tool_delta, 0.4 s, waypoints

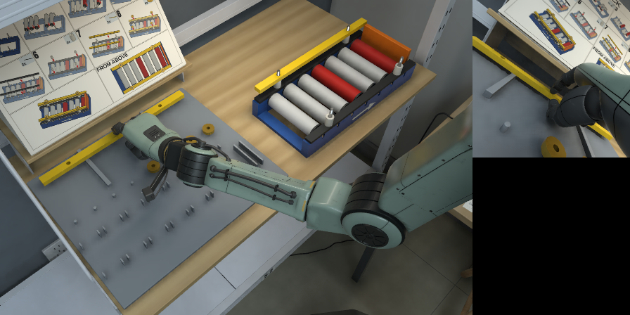R -247 841 666, -34 87 36, -59 -50 63, 0, tips 24 74 134, 28 118 150, 8 52 90, -14 49 80. Base. Camera 855, -1 80 61, 100 1 0

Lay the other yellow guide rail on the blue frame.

R501467470522500500500t500500500i498496500m500500500r500500500 B500500500
